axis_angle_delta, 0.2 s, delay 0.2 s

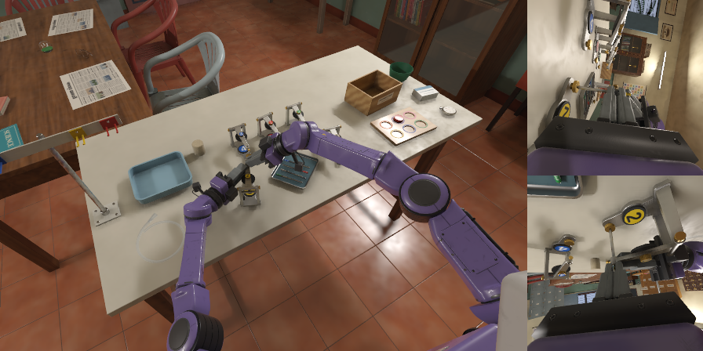R 765 -17 109, 45 62 -64, -82 58 -1, 5. L 766 16 85, 50 -87 1, -1 1 100, 6. Camera 166 177 786, 60 -23 -77, -41 -91 -4

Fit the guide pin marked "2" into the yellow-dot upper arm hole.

right position: -0.1 -0.1 -0.1; gripper: 2.0
left position: 0.0 0.0 0.0; rotation: -0.95 -0.29 -0.08 0.1; gripper: 0.0
